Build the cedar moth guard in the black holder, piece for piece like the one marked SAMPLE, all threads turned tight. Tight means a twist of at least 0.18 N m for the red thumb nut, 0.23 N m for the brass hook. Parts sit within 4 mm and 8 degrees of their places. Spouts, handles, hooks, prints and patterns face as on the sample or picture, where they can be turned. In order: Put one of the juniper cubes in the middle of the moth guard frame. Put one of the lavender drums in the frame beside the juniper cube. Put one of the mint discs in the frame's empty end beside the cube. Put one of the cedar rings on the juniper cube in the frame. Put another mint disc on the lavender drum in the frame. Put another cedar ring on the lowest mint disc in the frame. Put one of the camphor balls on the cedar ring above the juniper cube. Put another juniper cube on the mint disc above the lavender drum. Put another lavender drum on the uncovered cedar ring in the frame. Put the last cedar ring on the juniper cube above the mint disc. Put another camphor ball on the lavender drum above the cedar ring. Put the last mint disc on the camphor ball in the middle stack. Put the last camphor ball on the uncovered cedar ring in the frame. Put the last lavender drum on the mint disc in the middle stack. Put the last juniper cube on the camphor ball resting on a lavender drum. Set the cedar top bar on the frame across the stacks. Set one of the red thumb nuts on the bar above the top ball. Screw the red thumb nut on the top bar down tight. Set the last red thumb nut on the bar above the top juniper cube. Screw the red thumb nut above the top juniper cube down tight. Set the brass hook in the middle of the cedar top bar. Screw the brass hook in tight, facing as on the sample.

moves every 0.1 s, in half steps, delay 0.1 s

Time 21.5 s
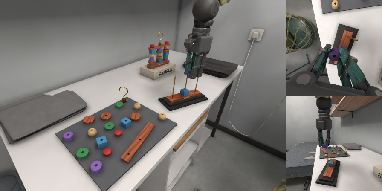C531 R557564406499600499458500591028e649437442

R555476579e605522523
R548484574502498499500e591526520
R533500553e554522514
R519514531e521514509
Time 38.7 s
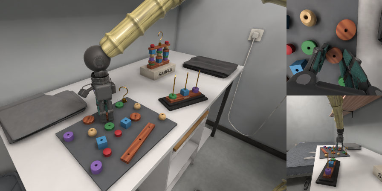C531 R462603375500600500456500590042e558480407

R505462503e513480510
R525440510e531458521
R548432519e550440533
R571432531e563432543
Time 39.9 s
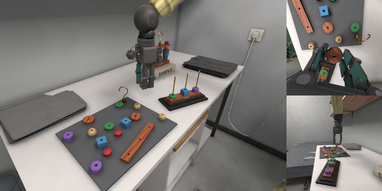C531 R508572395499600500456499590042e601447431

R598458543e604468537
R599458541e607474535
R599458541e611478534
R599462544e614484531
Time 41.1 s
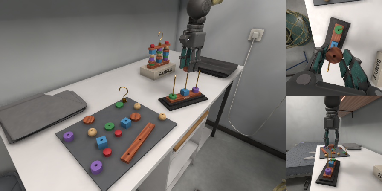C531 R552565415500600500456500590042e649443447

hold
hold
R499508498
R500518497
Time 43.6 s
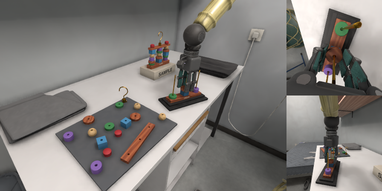C531 R552590415500600500456500590047e635452449

R500498500
hold
hold
hold
R499482498
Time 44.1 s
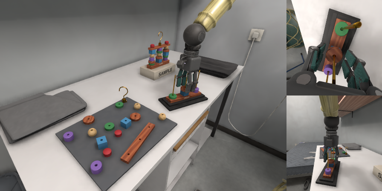C531 R552589415500600500456500590056e635452449

R499462498
R499434498e540476494
R496414495e546472492
R477406486e525466483
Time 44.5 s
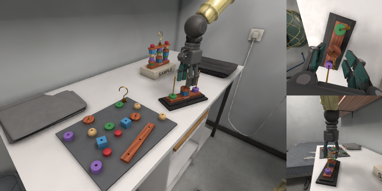C531 R552577414500600500456500590056e642447448

R455414470e491464474
R430444455e446470468
R414476443500502500500e411480464
R407504438500508500500e391492459
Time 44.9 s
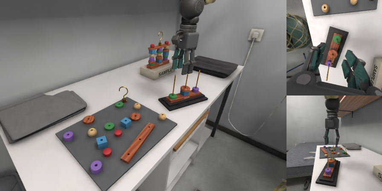C531 R538564406500600500457500590056e632441441

R407520438500514500495e386500456
R408528439500520500500e387506452
R409532441500526500500e390508449
R411534442498530501500e395512445
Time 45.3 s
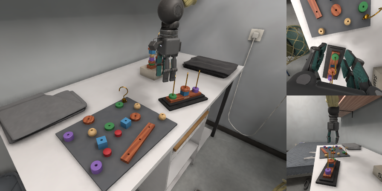C531 R519569393501600500470500595051e608441431

R409536441500530503500e398516443
R409536441501532502500e401522440
R408536439501532502500e404526438
R409534441498532501500
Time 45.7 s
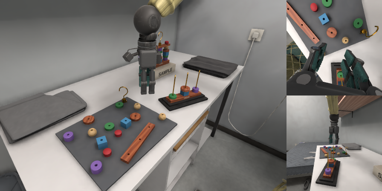C531 R499576380501600500493500600051e586446418

R409534441498530501500
R411536442501526502500e418538436
R412538441501522502500e422544438
R416544446500516503500e428552444
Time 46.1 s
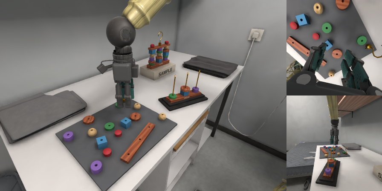C531 R480583367501600500512500599051e569454404

R428548454500510503500e437554451
R453546470e456546467
R477538486e474530482
R492522497e489514494
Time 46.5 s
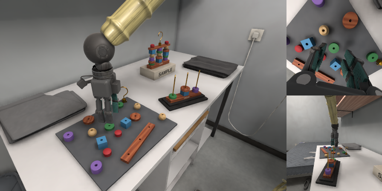C531 R469592360501600500517500599051e559463397

Re496506498
R500502500
hold
hold
hold
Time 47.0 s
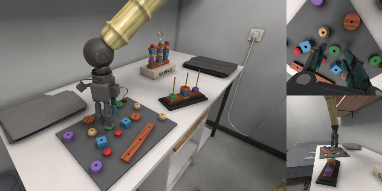C531 R469593360500600500517500599051e558464397

hold
R501500502
hold
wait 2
R500508497
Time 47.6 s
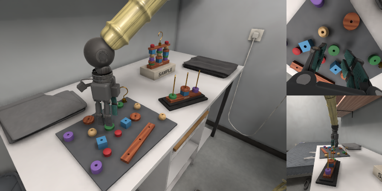C531 R469594360500600500517500599051e558464397

R500520497
R500532497
R500536500
R500532500500502500500
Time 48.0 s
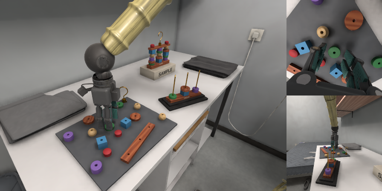C531 R469599360500600500517500599051e556467396

R502524499
R502512499
hold
hold
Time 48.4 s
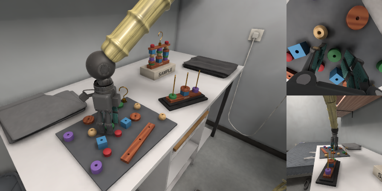C531 R469603360500600500518500598051e555469395

R500500500500500500472
hold
hold
hold
hold
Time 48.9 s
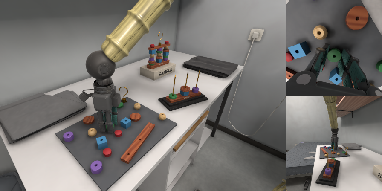C531 R469603360500600500518500598035e555469395

hold
hold
hold
R500482500e505492506
R503460500e512478508
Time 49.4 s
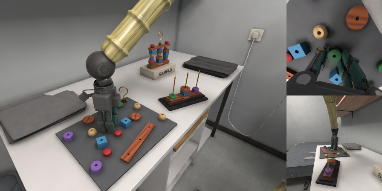C531 R469603360500600500518500598034e555469395

R511434504e526458512
R524418506e539442514
R546412513e554428522
R569420522502498499500e564426532
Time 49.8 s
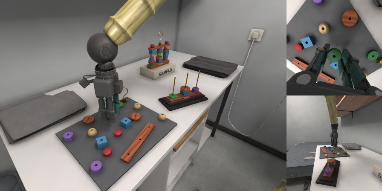C531 R474586361499600500518500598034e564456399

R586436529502496499500
R596452531499492498500
R601468532499488498500
R604478535500482497500e578460551
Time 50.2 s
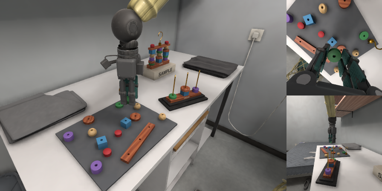C531 R494575368499600500512500599034e580442407

R605482539500476497500e581470557
R602482544499474498500e585476559
R600482549499472498500e588480559
R598484553500470497500e592486561
